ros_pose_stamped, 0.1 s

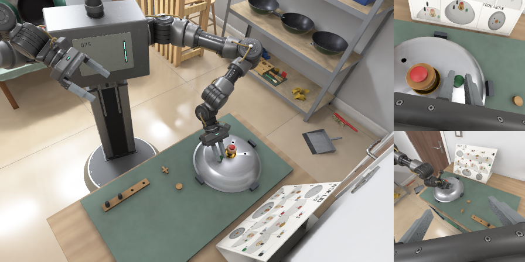R 399 -66 1321, 46 69 -56, 85 -53 4, 110. L 569 346 954, 67 12 -74, 17 -98 0, 20. Base. Camera 1082 -99 1904, -55 33 -77, 40 91 10
right_pose: {position: {x: 0.3993, y: -0.0656, z: 1.3211}, orientation: {x: -0.766, y: -0.437, z: -0.421, w: 0.211}}
right_gripper: {position: 0.1100}
left_pose: {position: {x: 0.5688, y: 0.3464, z: 0.9538}, orientation: {x: -0.928, y: -0.080, z: -0.362, w: 0.034}}
left_gripper: {position: 0.0197}
base: {forward: 0.0000, left: 0.0000, turn_left: 0.000}

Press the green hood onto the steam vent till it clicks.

right_pose: {position: {x: 0.3995, y: -0.0656, z: 1.3210}, orientation: {x: -0.766, y: -0.437, z: -0.421, w: 0.211}}
left_pose: {position: {x: 0.5684, y: 0.3463, z: 0.9450}, orientation: {x: -0.928, y: -0.080, z: -0.362, w: 0.033}}
left_gripper: {position: 0.0004}
